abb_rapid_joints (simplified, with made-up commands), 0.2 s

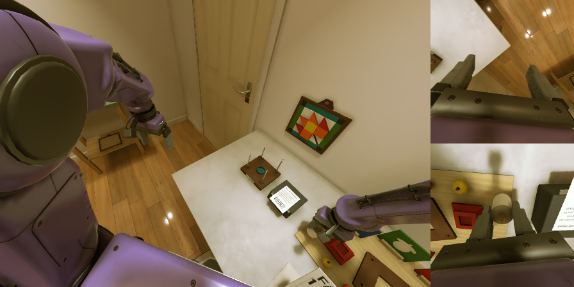R joints 143 11 -9 130 -13 -14 38, 362 -309 93, 0 0 -100, 52 85 0, 37. L joints 170 -19 -24 121 44 -70 -16, 401 329 329, 0 0 -100, 0 100 0, 94. Torso joints 799. Base. Camera 126 23 714, 64 20 -74, 30 -95 0
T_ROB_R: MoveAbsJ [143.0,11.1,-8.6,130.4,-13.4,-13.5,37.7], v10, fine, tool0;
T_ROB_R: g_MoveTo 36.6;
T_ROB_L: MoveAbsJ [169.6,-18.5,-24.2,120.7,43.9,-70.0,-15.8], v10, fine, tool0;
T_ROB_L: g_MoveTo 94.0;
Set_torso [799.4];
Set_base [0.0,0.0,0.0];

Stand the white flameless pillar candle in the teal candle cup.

T_ROB_R: MoveAbsJ [150.2,8.4,-2.4,126.5,-7.7,-27.7,46.0], v300, fine, tool0;
T_ROB_R: g_MoveTo 27.5;
T_ROB_L: MoveAbsJ [169.4,-18.5,-24.2,120.5,43.9,-69.9,-15.9], v10, fine, tool0;
Set_base [0.2,0.0,0.0];
